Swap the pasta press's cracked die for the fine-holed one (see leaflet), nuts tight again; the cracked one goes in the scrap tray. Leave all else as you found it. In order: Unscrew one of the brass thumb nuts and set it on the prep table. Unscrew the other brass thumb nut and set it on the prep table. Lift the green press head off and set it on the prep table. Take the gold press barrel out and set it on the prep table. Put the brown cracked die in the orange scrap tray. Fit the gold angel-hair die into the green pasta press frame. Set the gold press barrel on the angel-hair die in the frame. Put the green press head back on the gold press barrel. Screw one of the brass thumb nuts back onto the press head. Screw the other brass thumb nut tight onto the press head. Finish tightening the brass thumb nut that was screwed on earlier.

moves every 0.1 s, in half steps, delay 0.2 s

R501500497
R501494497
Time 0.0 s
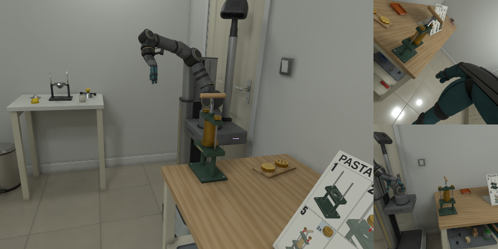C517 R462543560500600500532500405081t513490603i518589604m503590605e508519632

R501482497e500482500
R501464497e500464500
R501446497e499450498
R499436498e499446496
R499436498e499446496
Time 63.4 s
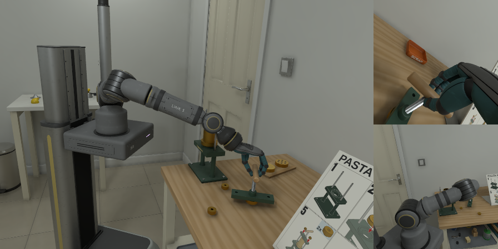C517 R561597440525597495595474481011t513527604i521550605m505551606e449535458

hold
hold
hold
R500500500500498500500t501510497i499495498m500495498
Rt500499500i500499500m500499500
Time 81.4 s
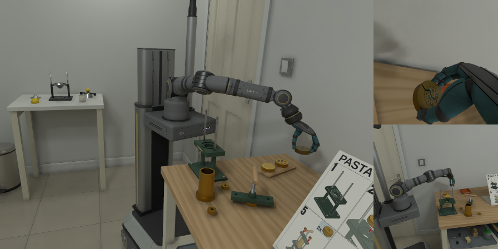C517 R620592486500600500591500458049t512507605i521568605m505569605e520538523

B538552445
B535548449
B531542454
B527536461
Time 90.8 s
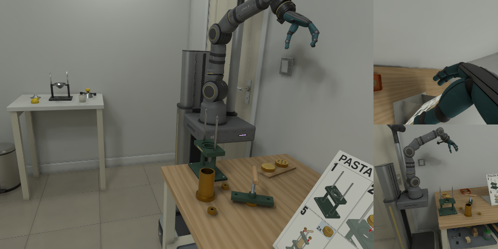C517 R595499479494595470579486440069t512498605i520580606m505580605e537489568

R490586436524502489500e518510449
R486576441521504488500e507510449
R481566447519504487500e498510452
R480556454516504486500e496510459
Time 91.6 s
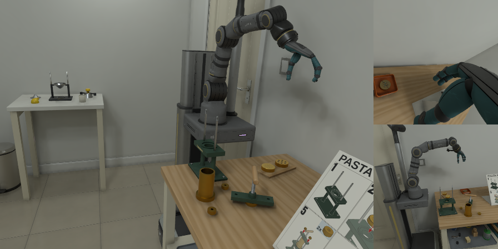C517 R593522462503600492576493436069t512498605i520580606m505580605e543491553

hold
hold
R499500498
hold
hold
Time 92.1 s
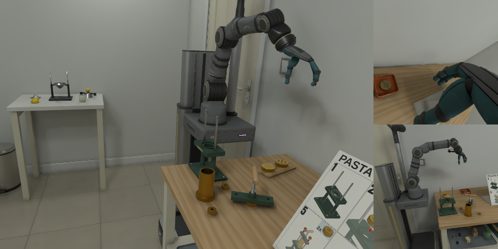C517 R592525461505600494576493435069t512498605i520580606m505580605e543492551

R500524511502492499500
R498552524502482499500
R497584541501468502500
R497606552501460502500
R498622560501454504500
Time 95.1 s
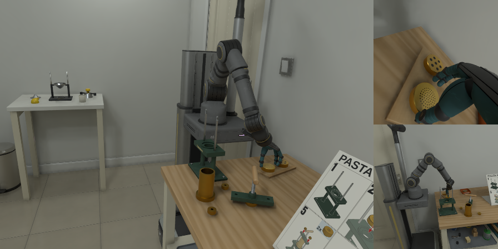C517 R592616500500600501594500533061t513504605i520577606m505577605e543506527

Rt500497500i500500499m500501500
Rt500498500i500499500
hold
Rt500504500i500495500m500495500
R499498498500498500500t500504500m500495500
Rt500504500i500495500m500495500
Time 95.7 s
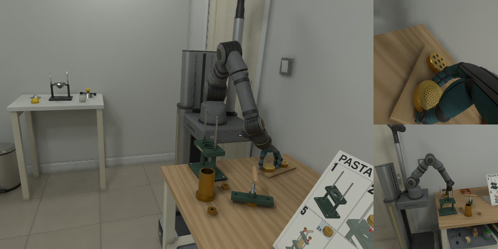C517 R591618500500600500594500533061t513503605i520576605m505576605e543508526

R499500498500500500500t500504500i500495500m500495500
Rt500499500i500495500m500495500
R500500500500502500500t500506500i500497500m500497499
Rt501515499i500494500m500494499
Rt501523497i499492499m500492498
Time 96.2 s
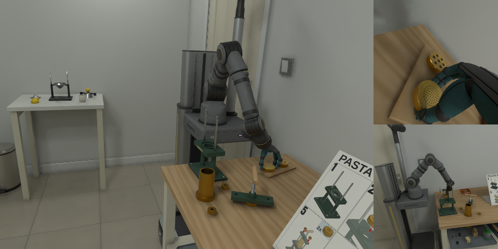C517 R591618500500600500594500533052t513505605i520570605m505570606e543508526

Ri499491499
Rt501522497i499489499m500489498
R500494500
R497472503
R492442507
R479412524
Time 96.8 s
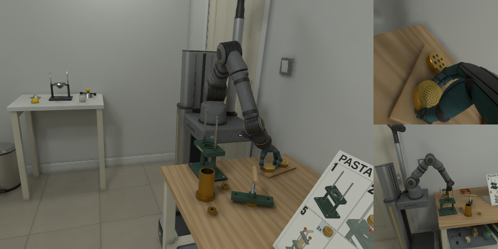C517 R591618500500600500594500533049t513508605i520569605m505570605e543507526

R465392544
R452386563
R447390572
R449406567
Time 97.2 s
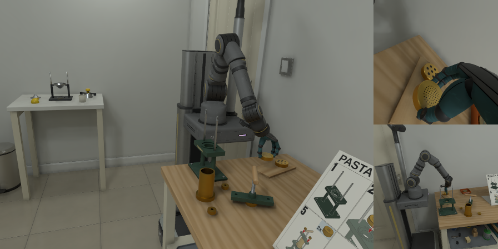C517 R588605504500600500594500533049t513508605i520569605m506570605e541500535

R458426555
R472452535
hold
hold
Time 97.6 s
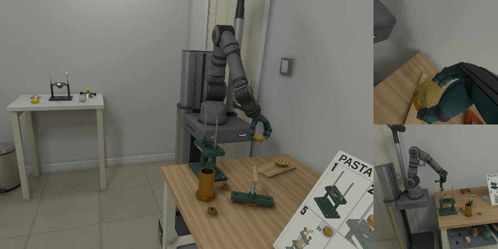C517 R580590514500600500595500533049t513508605i520569605m506570605e539490556

hold
hold
hold
B497495505
B491487514
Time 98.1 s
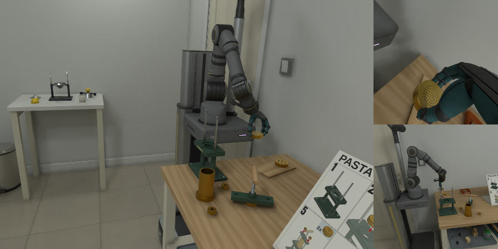C517 R579588516500600500594500533049t513508605i520569605m506570605e539490560

B485477523
B480467532
B475459541
B471453548
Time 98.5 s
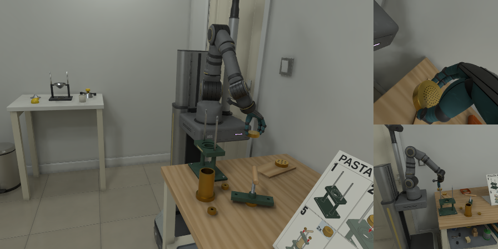C517 R575588520500600500593500538049t513508605i520569605m506570605e534490562

R498498501 B468448553
B466444556
B466442558
B466442558
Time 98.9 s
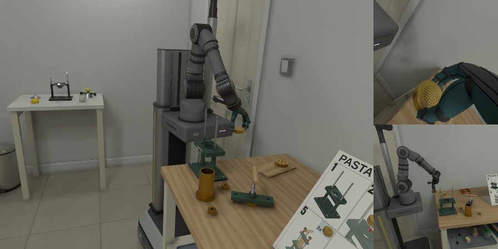C517 R560588532500600500586500551049t513508605i520569605m506570605e515490567

B467444555
B469448551
B472454546
B476462540
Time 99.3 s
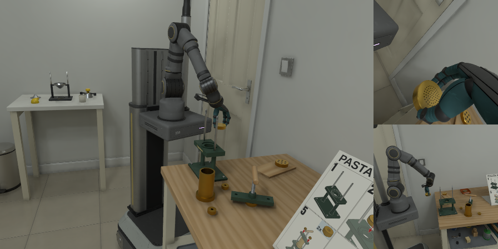C517 R540588542500600500577500564049t513508605i520569605m506570605e490490569

B481470531
B487479522
B493488512
B497494506
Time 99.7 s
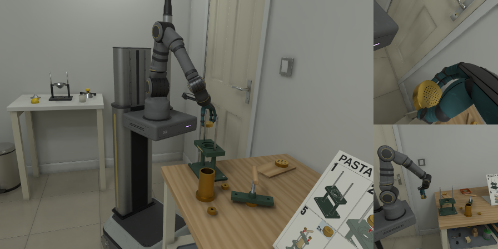C517 R527588547500600500569500572049t513508605i520569605m506570605e473490568

Rt502522497 B499490508
B500479517
B500467528
B500457536
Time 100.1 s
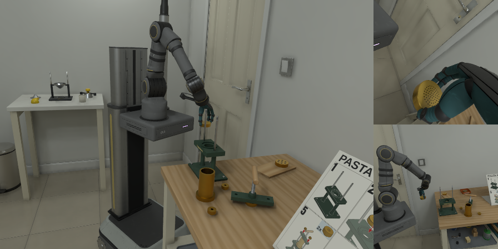C517 R525588547499600500567500574049t513508605i520569605m506570605e469490567

B500449543
B500442550
B501437554
B501434557
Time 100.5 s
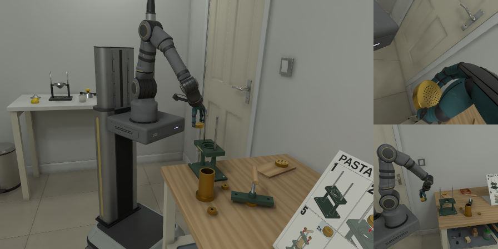C517 R516588541500600500558500581049t513508605i520569605m506569605e459490556

B501433558
B501434556
B501437553
B500443549
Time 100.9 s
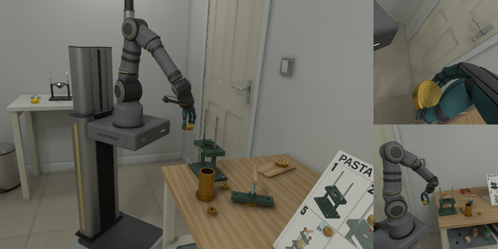C517 R504588531500600500543500590049t513508605i520569605m506569605e446490536

B500450543
B500458536
B500468527
B499480518
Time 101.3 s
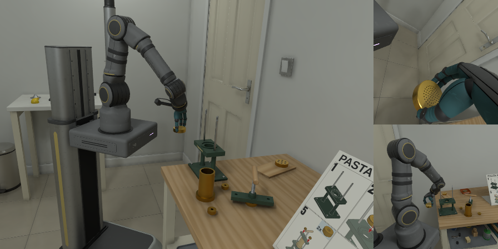C517 R496588521500600500530500595049t513508605i520569605m506569605e437490518

B499491508
hold
hold
hold
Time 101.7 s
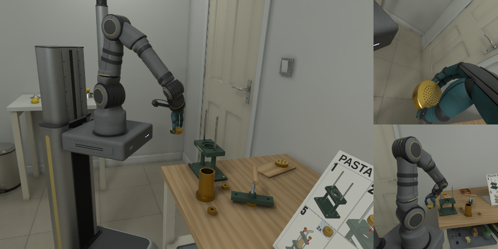C517 R494588518500600500526500597049t513508605i520569605m506569605e435490510

hold
R505496483500508500500
R510492467500518500500
R517490445500530500500
R523486433500540500500
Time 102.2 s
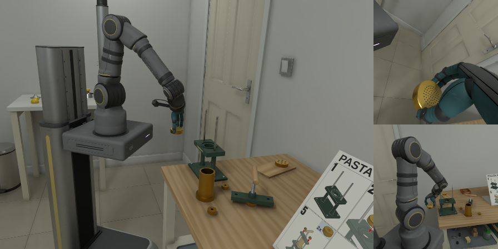C517 R494588518500600500527500596049t513508605i520569605m506569605e435490510

R528486429500546500500
R532486429500548500500
R534486435500548500500
R538486438499548498500
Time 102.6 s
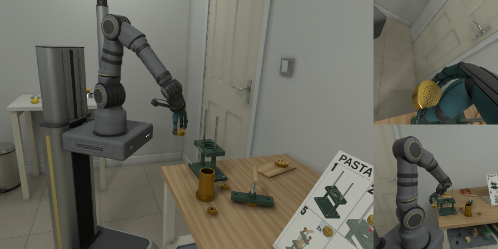C517 R498587507499600500548500588049t513508605i520569605m506569605e434490508

R540486444499548498500
R541486447499548498500
R545486452500548500500
R547488460500548500500
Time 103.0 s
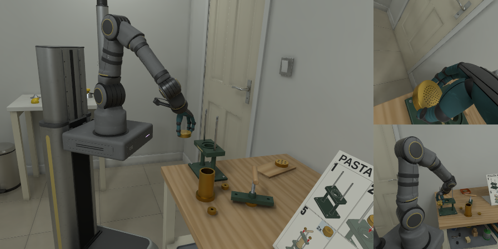C517 R503585499500600500567500574049t513508605i520569605m506569605e435490507

R554490466500548500500
R559494475500548500500
R574498487499542498500
R587504499499536498500
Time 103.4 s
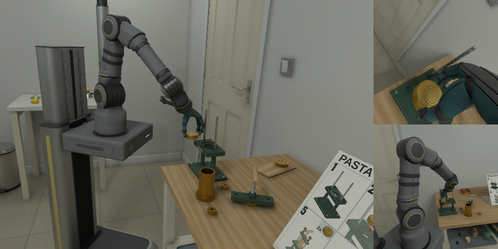C517 R511583492500600500585500553049t513508605i520569605m506569605e436490506

R579520508499524498500
R559532511
R532528508
R515516505
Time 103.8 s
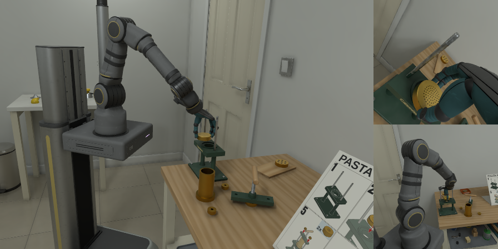C517 R523584491500600500594500534049t513508605i520569605m506569605e441492504

hold
R502500499
hold
hold
